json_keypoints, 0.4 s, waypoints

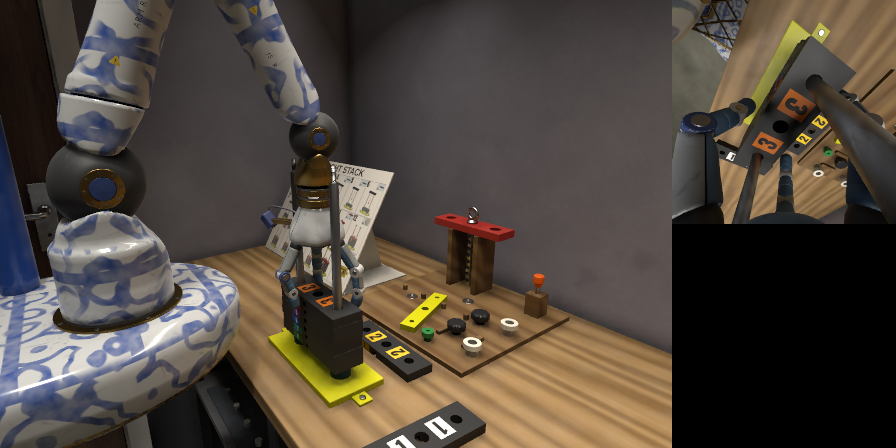R 342 -51 127, -1 1 -100, 100 3 -1, 100, tips 0 -45 148, 55 34 151, -54 35 147. Base. Camera 21 -615 431, 52 81 -28, 84 -54 -3
{"arm": {"points": [343.5, -52.7, 247.0, 282.2, -53.3, 127.7, 401.9, -49.7, 126.3], "thumb": [0.0, -44.7, 147.7], "index": [55.3, 33.5, 151.0], "middle": [-54.0, 34.8, 147.4]}, "base": [0.0, 0.0, 0.000]}

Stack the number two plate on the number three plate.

{"arm": {"points": [343.7, -52.7, 246.2, 277.0, -53.5, 127.0, 407.2, -49.4, 125.3], "thumb": [0.0, -37.3, 146.7], "index": [70.7, 41.4, 146.4], "middle": [-62.1, 37.0, 147.7]}}
